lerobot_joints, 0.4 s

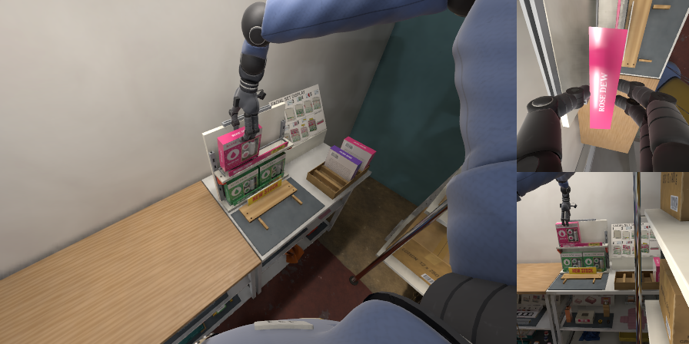R joints 118 32 -115 106 -62 18 -41, 776 -84 1307, 8 20 -98, -89 -43 -16, 38, tips 0 -31 176, 15 30 178, -15 30 178. Torso joints 927. Base. Camera 137 -23 1743, 68 -14 -72, -20 -98 0
{"j1.pos": 117.8, "j2.pos": 32.4, "j3.pos": -114.8, "j4.pos": 106.4, "j5.pos": -61.8, "j6.pos": 18.1, "j7.pos": -41.0, "grip.pos": 25, "thumb_x.pos": 0.0, "thumb_y.pos": -30.5, "thumb_z.pos": 176.0, "index_x.pos": 15.2, "index_y.pos": 30.1, "index_z.pos": 177.8, "middle_x.pos": -15.2, "middle_y.pos": 29.9, "middle_z.pos": 177.8, "t1.pos": 926.8, "forward.pos": 0.0, "left.pos": 0.0, "turn_left.pos": 0.0}

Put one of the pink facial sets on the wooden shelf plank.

{"j1.pos": 116.0, "j2.pos": 32.3, "j3.pos": -115.2, "j4.pos": 106.2, "j5.pos": -60.9, "j6.pos": 16.3, "j7.pos": -41.3, "grip.pos": 15, "thumb_x.pos": 0.0, "thumb_y.pos": -6.9, "thumb_z.pos": 167.2, "index_x.pos": 15.2, "index_y.pos": 10.2, "index_z.pos": 171.9, "middle_x.pos": -15.2, "middle_y.pos": 11.1, "middle_z.pos": 171.9, "t1.pos": 926.9, "forward.pos": -0.1, "left.pos": 0.0, "turn_left.pos": 0.0}
